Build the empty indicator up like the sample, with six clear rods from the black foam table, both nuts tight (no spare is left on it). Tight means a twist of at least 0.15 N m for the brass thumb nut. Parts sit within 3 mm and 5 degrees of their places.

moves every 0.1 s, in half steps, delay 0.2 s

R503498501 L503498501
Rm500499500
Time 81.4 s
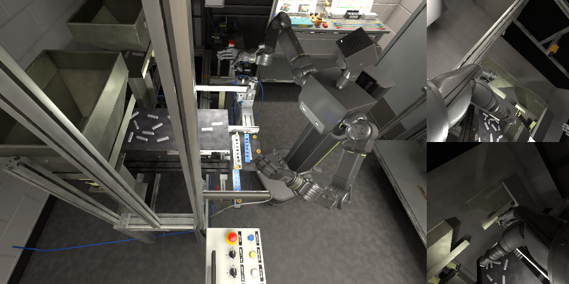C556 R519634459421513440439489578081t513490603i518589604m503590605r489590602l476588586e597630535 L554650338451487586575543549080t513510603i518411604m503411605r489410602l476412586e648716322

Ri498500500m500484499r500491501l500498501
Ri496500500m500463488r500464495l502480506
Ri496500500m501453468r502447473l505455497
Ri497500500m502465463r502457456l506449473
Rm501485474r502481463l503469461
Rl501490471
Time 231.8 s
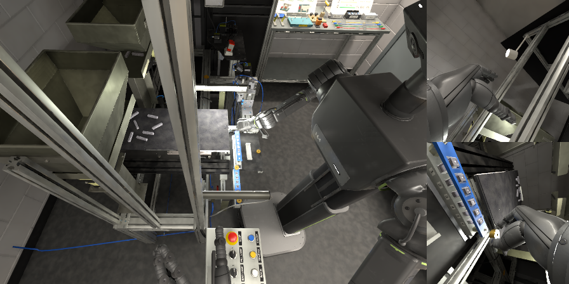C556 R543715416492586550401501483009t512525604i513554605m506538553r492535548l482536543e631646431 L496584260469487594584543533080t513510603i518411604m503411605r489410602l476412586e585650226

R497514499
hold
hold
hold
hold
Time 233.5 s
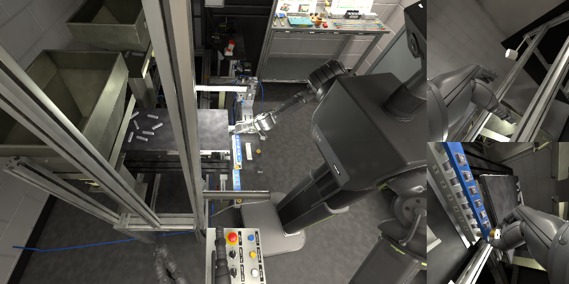C556 R541720416487587547402496479008t513525604i513554606m506538553r491536547l482536543e630648429 L496584260469487594584543533080t513510603i518411604m503411605r489410602l476412586e585650226

R503500501500502500500
R500500500500514500500
R500500500500526500500
R500500500500538500500
R500500500500542500500
R498500501500544500500
R498500501500542500500t501506499i500493498
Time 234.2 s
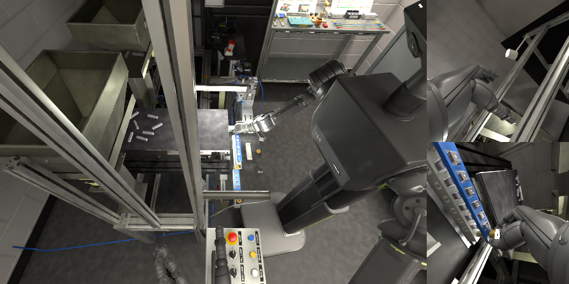C556 R541720416495587549400496496009t512525604i513554605m506538553r491536547l482536543e631653423 L496584260469487594584543533080t513510603i518411604m503411605r489410602l476412586e585650226

R500500500500530500500t500502500i500498500
R502500499500518500500t500499500i500501500
Ri501501500
Rt501498500i501502500
Rt501498500i500502500
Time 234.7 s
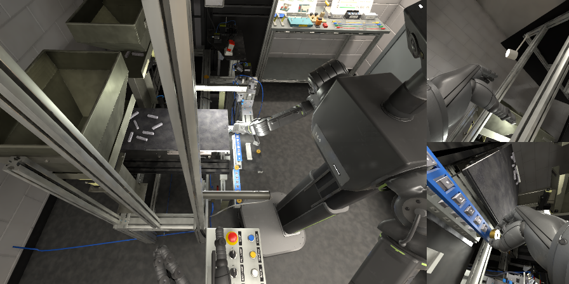C556 R541720416504587549401496515011t512523604i513555606m506538553r491536547l482536543e630659415 L496584260469487594584543533080t513510603i518411604m503411605r489410602l476412586e585650226

Rt501497500i500503500
Rt500498500m500500501r500500501l500500501
Rm500499504r500499503l500498502
Rt500499500i499501500m500500505l501498505
R500500500500498500500m500500505r500499505l500499503
R500498496500486496500m500500505l501498503
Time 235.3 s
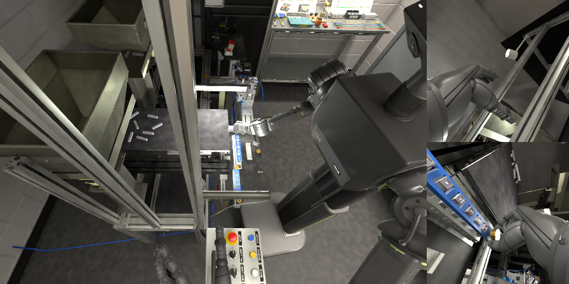C556 R541720416505587549401496516015t513520604i514559606m506537556r491535549l481534544e630659415 L496584260469487594584543533080t513510603i518411604m503411605r489410602l476412586e585650226

R502496488503472492500m500499503r500500503l501499502
R504494483503462492500m500499503l501499502e494468551
R510496478500458496500r500500502
R525498483499456498500l500500501
R538502492499458498500
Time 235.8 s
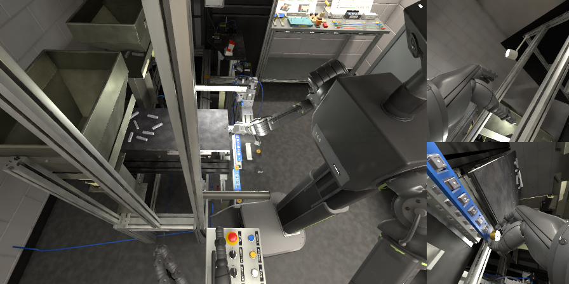C556 R541719414499586551400500499016t512520604i513559606m506536562r491534554l482532549e630655421 L496584260469487594584543533080t513510603i518411604m503411605r489410602l476412586e585650226

R527502512500468500500l500500501
R505500533
R495500550
R491500560r500499501
R472502547i499496499
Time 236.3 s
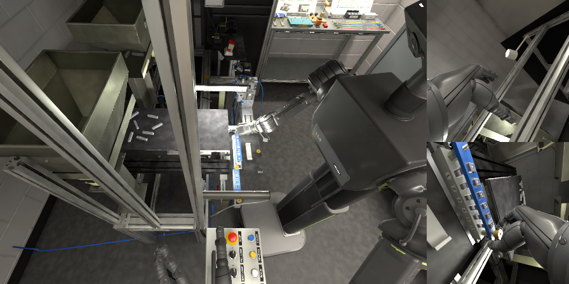C556 R544719416489586549402500479017t512520604i513563606m506536562r491534555l482532550e631647429 L496584260469487594584543534080t513510603i518411604m503411605r489410602l476412586e585650226

R451500519
R459498485e460524504
R484498459
R501498443
R511498441
